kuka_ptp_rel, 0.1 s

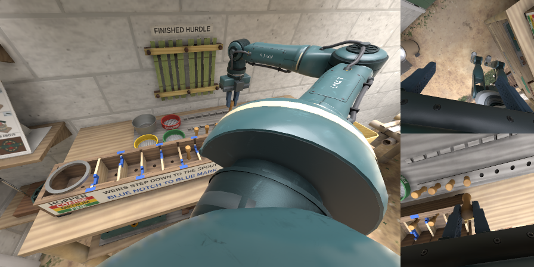R joints 65 113 -68 96 -81 88 27, 242 -621 216, -1 -1 -100, -67 -74 2, 20. L joints 154 58 -115 100 -53 114 -138, 347 316 466, 0 0 -100, 0 -100 0, 110. Torso joints 448. Base. Head -59 42. Camera 72 -71 543, 38 -64 -67, -86 -51 0

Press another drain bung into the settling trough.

R: PTP_REL {A1 -0.57, A2 -1.58, A3 1.88, A4 3.83, A5 -0.21, A6 0.60, A7 5.49}
R: GRIP(0.0)
